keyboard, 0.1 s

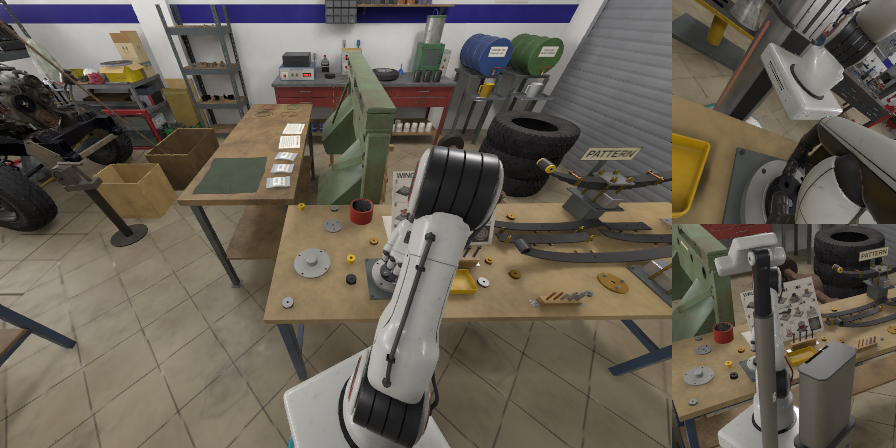R 219 671 463, -10 99 5, -41 1 -91, 9, tips 26 45 155, 25 87 156, 9 64 89, -15 61 79, -31 60 72. Base. Camera 720, 0 69 73, 100 0 0

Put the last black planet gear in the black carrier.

> f3 x9
